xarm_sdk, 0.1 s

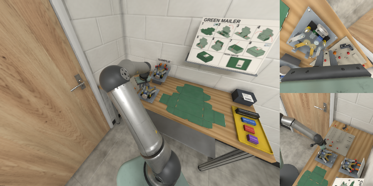R 593 -119 97, 27 1 -96, -1 100 0, 18. Base. Head -21 44. Camera 9 120 627, 67 -26 -69, -36 -93 0
arm.set_servo_cartesian([592.8, -118.8, 97.4, 179.7, 15.6, -179.6])
arm.set_gripper_position(143)
base.move(0.0, 0.0, 0.0)
head.move(-20.9, 43.9)

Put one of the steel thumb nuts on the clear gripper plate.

arm.set_servo_cartesian([586.3, -124.8, 92.5, 179.9, 15.3, -179.6])
arm.set_gripper_position(2)
head.move(-20.7, 43.8)
